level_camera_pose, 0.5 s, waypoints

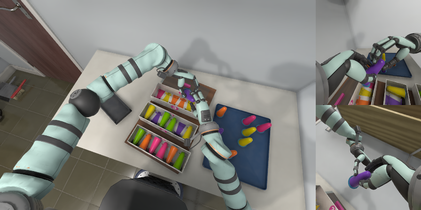R 109 506 257, -23 56 79, 2 -81 58, 31, tips 13 18 104, 18 61 105, 3 61 105. L 102 517 287, 19 79 -59, -97 7 -22, 22, tips 13 -22 104, 18 -57 105, 3 -58 105. Base. Camera 760, -4 91 42, 100 5 0
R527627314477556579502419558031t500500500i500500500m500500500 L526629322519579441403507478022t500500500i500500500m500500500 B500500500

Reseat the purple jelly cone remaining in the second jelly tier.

R534625306479564574502424565038t500496500i500503500m500503500 L525632320516582445402510486008t501490498i499506499m500503499
